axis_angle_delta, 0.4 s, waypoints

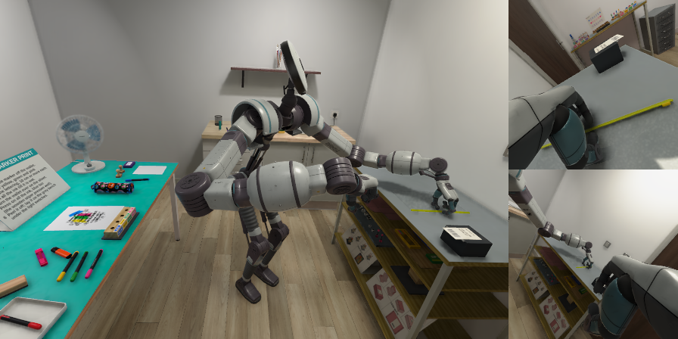R 637 -223 360, 9 36 -93, 24 90 37, 12, tips 24 35 133, 26 81 135, 9 54 93. L 834 504 102, 3 -2 -100, -83 56 -4, 10, tips 24 -37 134, 26 -80 135, 9 -54 93. Base. Camera 852 -1020 810, -62 67 -42, 72 69 5

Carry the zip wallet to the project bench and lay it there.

right position: 0.0 0.0 0.0
left position: 0.0 0.0 -0.2; rotation: 0.99 0.10 0.07 0.1; gripper: 0.3; thumb: 0.0 -0.6 0.0; index: 0.0 0.5 0.0; middle: 0.0 0.0 -0.1
